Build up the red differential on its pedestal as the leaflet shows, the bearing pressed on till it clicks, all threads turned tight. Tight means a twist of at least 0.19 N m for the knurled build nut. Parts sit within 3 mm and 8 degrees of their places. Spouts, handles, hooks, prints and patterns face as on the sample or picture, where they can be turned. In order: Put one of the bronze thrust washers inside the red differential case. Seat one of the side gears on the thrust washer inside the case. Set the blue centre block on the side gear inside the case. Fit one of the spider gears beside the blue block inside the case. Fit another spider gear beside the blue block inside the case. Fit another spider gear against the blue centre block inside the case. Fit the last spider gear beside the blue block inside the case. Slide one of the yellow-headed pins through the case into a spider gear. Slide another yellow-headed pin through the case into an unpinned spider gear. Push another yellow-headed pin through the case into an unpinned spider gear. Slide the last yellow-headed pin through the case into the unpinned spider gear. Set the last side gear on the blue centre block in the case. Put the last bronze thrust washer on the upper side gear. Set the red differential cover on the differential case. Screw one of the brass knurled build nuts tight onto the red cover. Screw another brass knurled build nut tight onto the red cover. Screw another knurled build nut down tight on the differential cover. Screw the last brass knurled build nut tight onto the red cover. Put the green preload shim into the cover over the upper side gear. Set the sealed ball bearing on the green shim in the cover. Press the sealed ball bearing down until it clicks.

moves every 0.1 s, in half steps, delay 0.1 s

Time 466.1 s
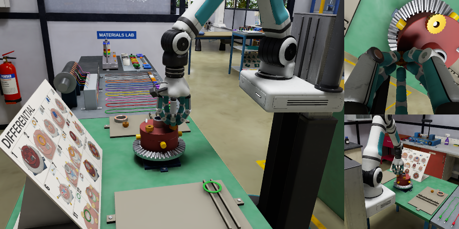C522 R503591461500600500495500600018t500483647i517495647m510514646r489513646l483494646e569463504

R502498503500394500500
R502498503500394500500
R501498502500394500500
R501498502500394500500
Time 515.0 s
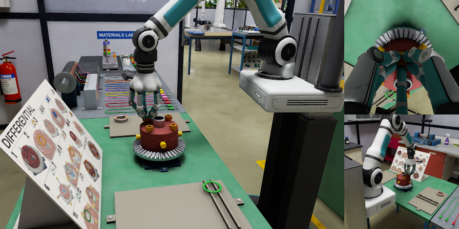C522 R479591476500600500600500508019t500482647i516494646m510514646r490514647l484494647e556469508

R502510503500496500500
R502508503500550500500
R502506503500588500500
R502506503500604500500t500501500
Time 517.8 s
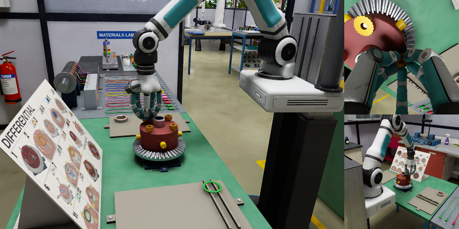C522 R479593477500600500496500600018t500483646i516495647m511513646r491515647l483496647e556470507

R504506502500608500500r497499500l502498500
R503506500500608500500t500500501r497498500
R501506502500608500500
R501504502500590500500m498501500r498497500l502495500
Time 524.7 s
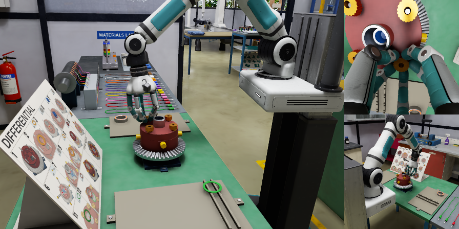C522 R479595477515598487421520558024t500480646i517490647m516512647r492518646l481498646e549474510

Rt500500499i501501499m500501499r499500499l500498499
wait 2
Rr499499500
Rl501498499
Rr500499500
R502490503l502499500
R499476506l502499500
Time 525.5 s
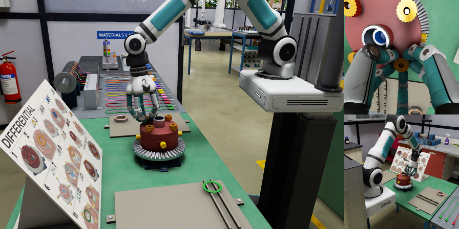C522 R479595477515598487421520559026t500479645i519491646m516513646r490518645l479496645e549474510

R499464506
R499460506m499501500l501500500
R502466503t500499501i502501501m499504501r498500501l498499501
R501482502i503501501m499504501r497500501
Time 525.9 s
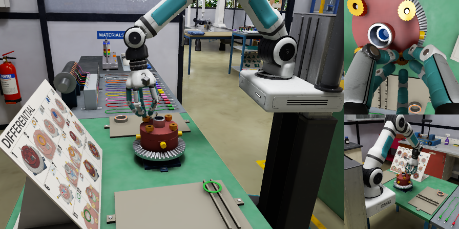C522 R479589477515598487422520559025t500479645i519491646m516513646r491518645l481495645e551472511

Rt500498501m499504500
Ri502501500m499502500r498501501l498499501
Rr498501501
Rt500497501i504499501m501503501r497503501l496498502
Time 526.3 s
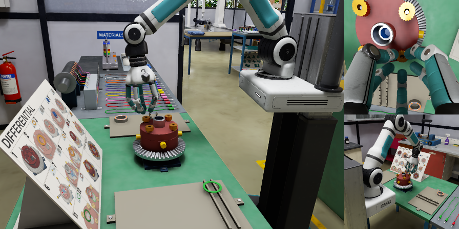C522 R479587477515598487422520559029t500477646i522492646m514518646r488518646l479494646e552472511

Rt500483505i520494506m510515505r489514505l481493506
Rt500462506i557482503m524534506r476533506l446482503
Rt500448502i574476490m533546501r469543502l425476490
Rt500453496i568478478m529541495r470541495l431477479
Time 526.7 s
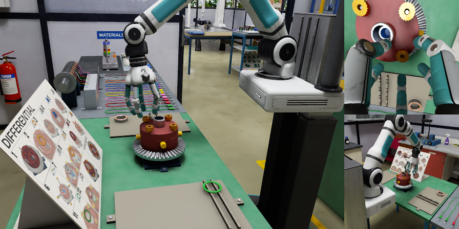C522 R479587477515598487422520559081t500451652i556482654m529539653r472539653l446483654e552472511

Rt500469494
Rt500484495l481494486
Rt500493498i508497493l492497493
Rl496499496
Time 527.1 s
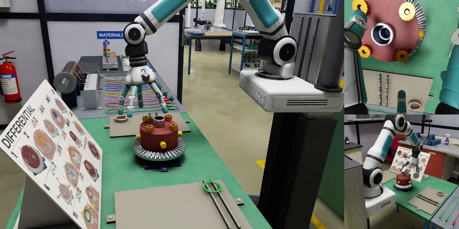C522 R479587477515598487422520559158t500410647i609464632m552572647r448572647l391465633e552472511

Rt500501500i503499498m501501500
R503492500498498501500t500506500m499498500r501498500
R509474496500492503500t500510500m496495500r503495500
R520458483501486504500t500511500m495492500r505493500
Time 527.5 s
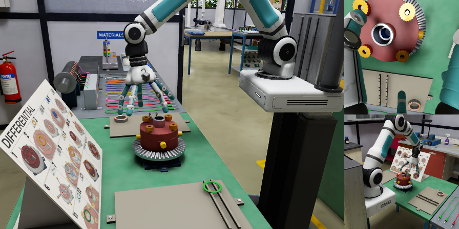C522 R479586477515598486421520558158t500413647i613463629m552571647r448571647l388464630e552471511

R543460458500480507500t500510500m494492500r506492500
R564474435500476507500t500508500m494492500r506491500
R577490422500474507500t500506500m494491500r506491500
R577500420500476507500t500505500m494491500r507491500
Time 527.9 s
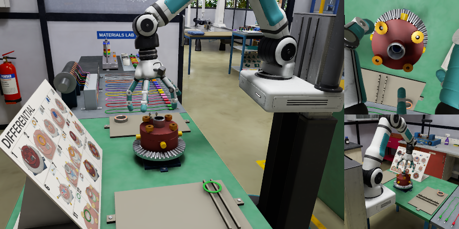C522 R489580466512599489412515545134t500426647i613463629m544561647r456561647l388464629e561466509

R577508420501478504500t500505500m493491500r507491500
R577510420501478504500t500506500m493491500r507491500
R577512420499476506500t500507500m493491500r507491500
R577516422499476506500t500507500m493491500r507491500
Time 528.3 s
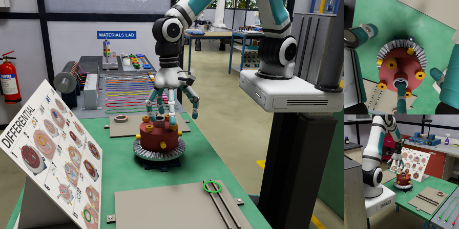C522 R505582449509599492405511529111t500433647i613463629m536550647r464550647l388464629e568464503

R575524424502476506500t500508500m493491500r507490500
R574532425502476506500t500508500m493490500r507490500
R570544427502474506500t500508500m493490500r507490500
R565556434502472506500t500508500m494491500r504495500
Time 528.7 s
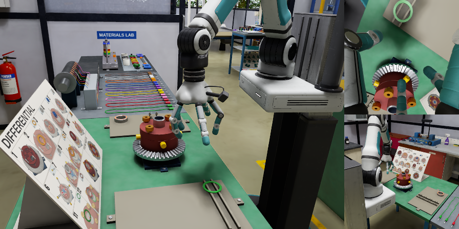C522 R520588432505600495401506512087t500442647i613463629m528539647r472539647l388464629e573464496

R555572444502470506500t500509500m497496500r503496500
R544584455501470504500t500511500m498497500r502497500
R530592470502474503500t500511500r502497500
R518590484502478503500t500504499i499500501m497495499r503496499
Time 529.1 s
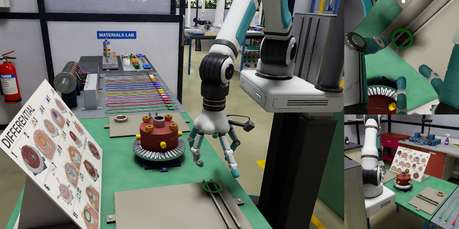C522 R531604420502600498401502490069t500454647i613463629m524533647r476533647l388464629e573471483

R511572494501482504500t500512496i496501503m492489496r508489496l504501504
R504550499500488503500t500503500i500501500m500501500r500499500l499500500
R502524503t500506499i499501501m498498499r502497499l501500501
Rt500497502i503499498m504506502r496505502l498499498
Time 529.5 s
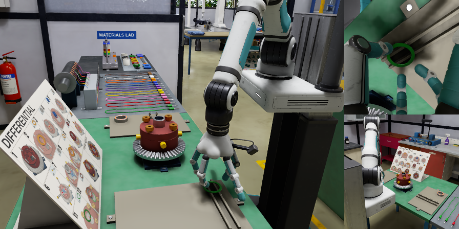C522 R532619419500600500402500479054t500463645i611464631m520528645r480528645l388464630e570478475

hold
hold
R501510502l499500499
R501522502
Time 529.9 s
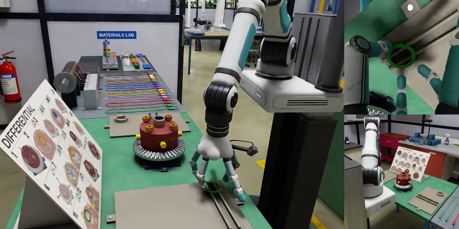C522 R532619419500600500402500479062t500461647i612464630m523532647r477531647l387463629e569479474

R502528503
R502524503
R502514503
hold
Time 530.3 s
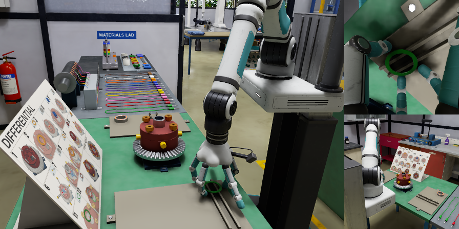C522 R532625419500600500402500479062t500461647i611464631m523532647r477531647l387463629e568482472

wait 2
Rt500504500m498497500r502497500
Rt500505500m497496500r503496500
Rt500505500m497496500r503496500
Rt500503499i501500499m498497499r502498499l501500501
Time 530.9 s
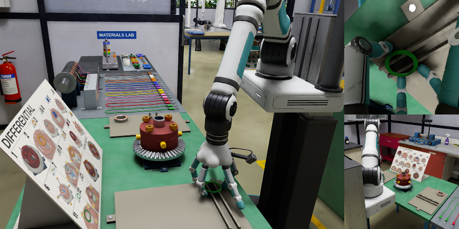C522 R532625419500600500402500479058t500464647i611464631m522530647r478530647l387463629e568482472

Rt500503499i499500501m498497499r502498499l504501503
Rt500503499i498501502r502498499l504501504
R501494502i498501502l504501504
R501488502i498501502l505502504
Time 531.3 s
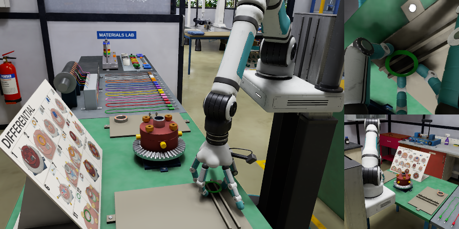C522 R532625419500600500402500479053t500466646i610464632m520528646r480528646l390464632e568482472

R501472502l502501501
R501454502500502500500r501498500
R499434506500506500500
R492418513500512500500
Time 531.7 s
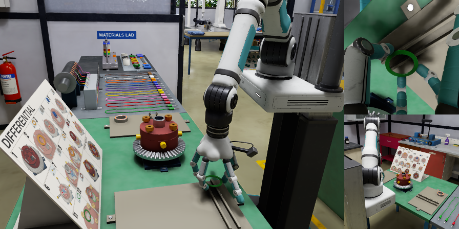C522 R532618419500600500402500480053t500466646i608465633m520528646r480528646l397466637e569479474

R477414530500516500500
R461424552500516500500
R449438566500516500500
R442448573500516500500
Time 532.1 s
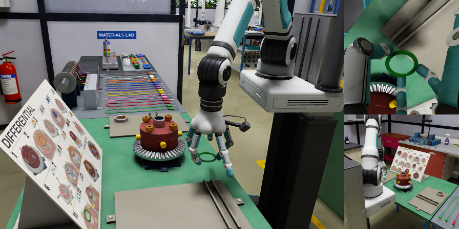C522 R526602427500600499400500491053t500466646i608465633m520528646r480528647l397466637e572470484

R439454576501516502500
R439456576501516502500
R440458577502516499500
R439460578502514499500
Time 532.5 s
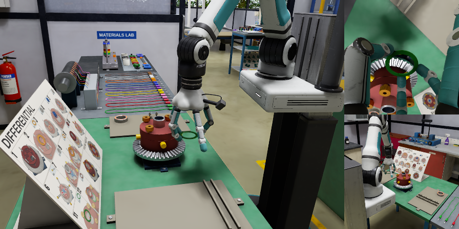C522 R513592442500600499400500503053t500466646i608465633m520528646r480528647l397466637e572465495

R438464577501514502500
R439466578501516502500
R440476577501518502500
R441492574500518500500
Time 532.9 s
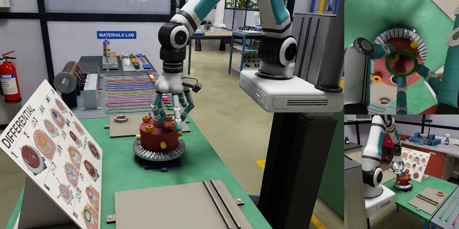C522 R500585459500600499401500514053t500466646i608465633m520528646r480528647l397466637e570463503

R453510558500516500500
R475526534501512502500
R492526513501508502500
hold
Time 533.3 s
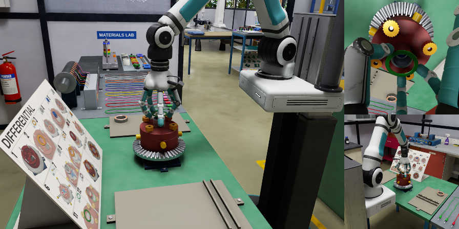C522 R491589469500600500403500524053t500466646i608465633m520528646r480528647l397466637e565465506

hold
hold
hold
R501506502
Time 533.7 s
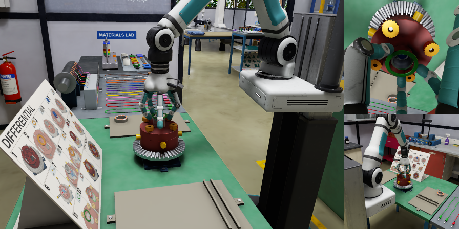C522 R491589469500600500403500525053t500466646i608465633m520528646r480528647l397466637e564465506

R500512503499500498500
R500512503
R500508503r501497499
R501510502
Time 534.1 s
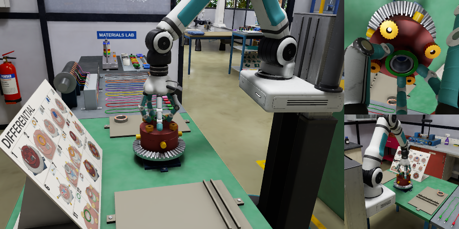C522 R491592469501600499403501525053t500466646i608465633m520528646r480528647l397466637e562466506

R502512503t500502500m499499500r501498499l496499497
Rt500501500m500499500r501500500l499500499
Rt500500499m500501500r500501500l501500500
R501498502t500499500m500501500l501500501
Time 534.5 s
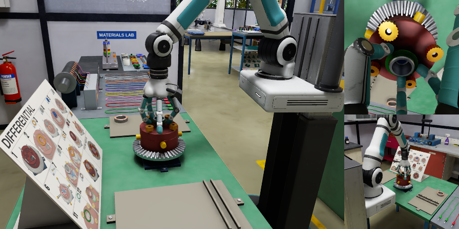C522 R491594469501600499403501525053t500466647i608465633m520528647r479527646l395466636e561467505

Rt500499500m501501500r499501500l503501502
Rt500499500m501501500r499501500
Rt500498500m501501500r499502500l502501502
Ri501499499r499502500l497499498
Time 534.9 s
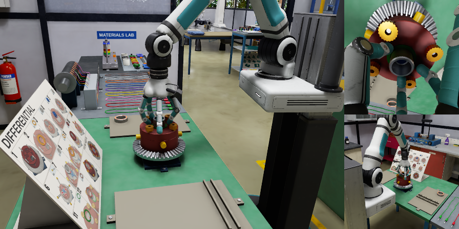C522 R491594469501600499403501525056t500464647i608465633m521530647r479529647l399467639e561467505

Ri502499498l493498495
Rl494498495
hold
hold
R501476502r499502500
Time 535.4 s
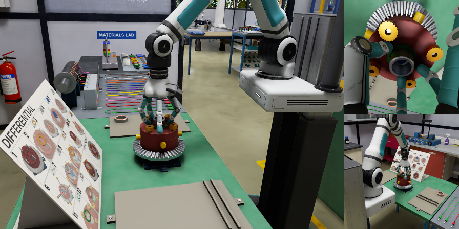C522 R491594469501600499403501525058t500463647i609465633m522530647r478530647l393465634e561467505

R499454506t500499500m501501500r498503500
R490450523t500495500i503499497m503504500r497504500l498499498
R476464545t500495500i504499497l497499497
R460486570t500496500m503503500l496499497
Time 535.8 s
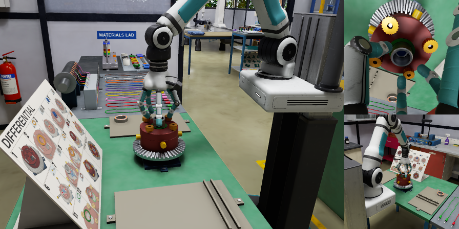C522 R490587471500600499403501525062t500461647i609465633m522531647r477532647l392465633e564465507

R451508584l497499497
R447520592500502500500i502499498m501501500
R447520592
R448520591
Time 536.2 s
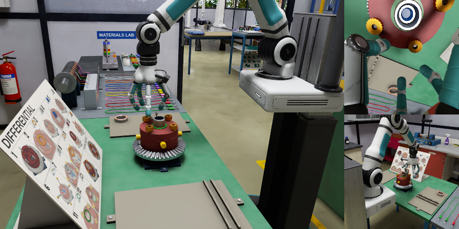C522 R480587487501600499403501526069t500457647i612464630m525534647r475534647l388464630e559466513

R447520590
R447520590
R448520591501502502500
R448520591
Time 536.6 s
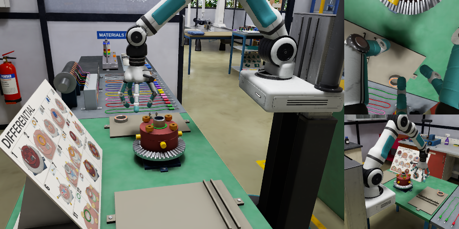C522 R468592506501600499403501526069t500457647i613463629m525535647r475534647l388464629e550471519

R446522591
R447526590
R449532588501502502500
R451538584
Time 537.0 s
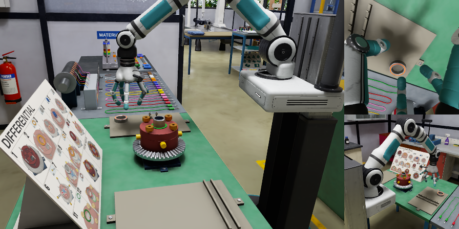C522 R456597525501600499404501527069t500457647i613463629m525535647r475534647l388464629e542479527

R453546580
R460558567
R470568553502502503500
R483560530
